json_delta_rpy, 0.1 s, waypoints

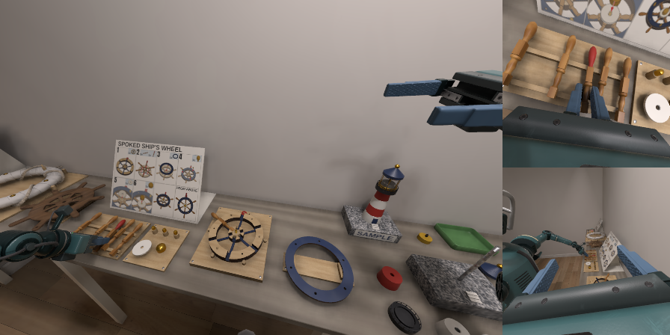R 373 -246 486, 19 98 -7, 97 -18 13, 110. L 494 495 25, 62 -10 -78, -16 -99 0, 17. Base. Camera 119 -2 526, 86 -2 -51, -2 -100 0

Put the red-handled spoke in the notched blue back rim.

{"right": {"position": {"x": 0.0, "y": 0.1, "z": -0.8}}, "left": {"position": {"x": 0.3, "y": 0.5, "z": 0.6}, "rotation": {"roll": -0.2, "pitch": 0.0, "yaw": -0.8}, "grip": 0.02}, "base": {"forward": -0.5, "left": 0.2, "turn_left": 0.0}}
